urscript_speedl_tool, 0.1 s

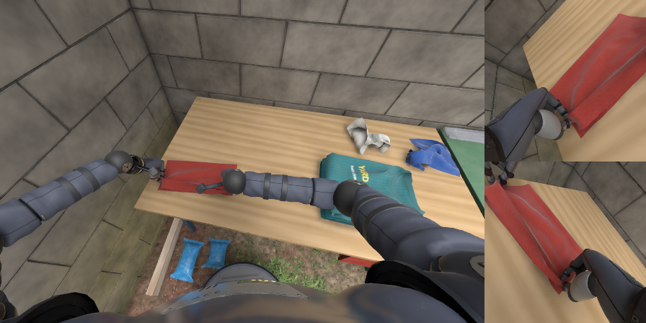R -55 676 338, 2 100 -9, -23 10 97, 0, tips 10 42 122, 17 53 124, 7 45 63, -10 43 56, -22 42 51. L -341 673 382, -5 98 -17, -29 -18 -94, 0, tips 14 -43 122, 17 -53 125, 7 -45 63, -10 -43 56, -22 -42 51. Base. Head -5 55. Camera 1496, 0 82 57, 100 0 0

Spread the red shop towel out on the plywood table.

speedl(in_tool([0.000, 0.000, 0.000, 0.00, 0.00, 0.00]), a=5) # right
rq_move(255) # right
set_thumb([0.000, 0.000, 0.000]) # right
set_index([0.000, 0.000, 0.000]) # right
set_middle([0.000, 0.000, 0.000]) # right
set_ring([0.000, 0.000, 0.000]) # right
set_little([0.000, 0.000, 0.000]) # right
speedl(in_tool([0.000, 0.000, 0.000, 0.00, 0.00, 0.00]), a=5) # left
rq_move(255) # left
set_thumb([0.000, 0.000, 0.000]) # left
set_index([0.000, 0.000, 0.000]) # left
set_middle([0.000, 0.000, 0.000]) # left
set_ring([0.000, 0.000, 0.000]) # left
set_little([0.000, 0.000, 0.000]) # left
set_base([0.000, 0.000, 0.00])
set_head([0.00, 0.00])
